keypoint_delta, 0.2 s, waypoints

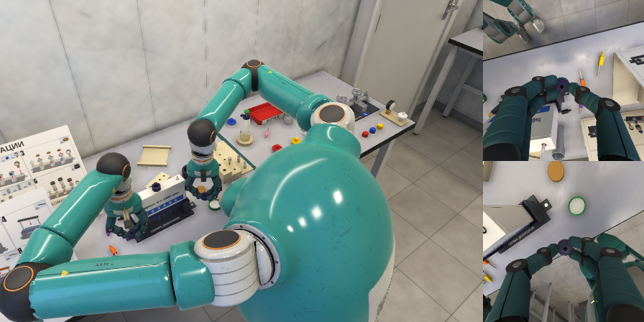R -79 801 721, 0 100 0, 99 0 12, 13, tips 0 -15 145, 12 15 146, -12 15 146. L -265 799 577, 0 100 -1, -93 -1 -36, 14, tips 0 15 146, 12 -17 147, -12 -15 146. Base. Camera 924, 3 67 74, 100 -4 0

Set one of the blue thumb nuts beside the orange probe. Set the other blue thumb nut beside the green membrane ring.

R519576492513501505487501497t500515493i500488495m500489496 L502576478512501506487501494t500489496i500510497m500508497 B500500500
